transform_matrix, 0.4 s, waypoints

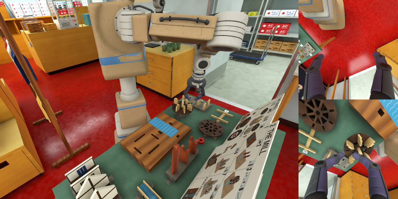R 329 -229 140, 4 18 -98, -90 43 5, 20, tips 0 -19 146, 0 18 146. L 318 315 364, 0 0 -100, -1 100 0, 126, tips 0 75 146, 0 -74 147. Base. Camera -70 -834 597, 20 81 -55, 96 -27 -4
right matrix: -0.429 -0.902 0.038 0.329 -0.885 0.429 0.184 -0.229 -0.182 0.046 -0.982 0.140; gripper: 0.020; thumb: 0.000 -0.019 0.146; index: 0.000 0.018 0.146
left matrix: -1.000 -0.005 0.002 0.318 -0.005 1.000 0.000 0.315 -0.002 0.000 -1.000 0.364; gripper: 0.126; thumb: 0.000 0.075 0.146; index: 0.000 -0.074 0.147
base: 0.000 0.000 0.000

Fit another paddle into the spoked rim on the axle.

right matrix: -0.821 -0.571 0.013 0.411 -0.571 0.821 0.016 -0.168 -0.019 0.006 -1.000 0.121; gripper: 0.021
left matrix: -1.000 -0.005 0.001 0.319 -0.005 1.000 -0.002 0.317 -0.001 -0.002 -1.000 0.363
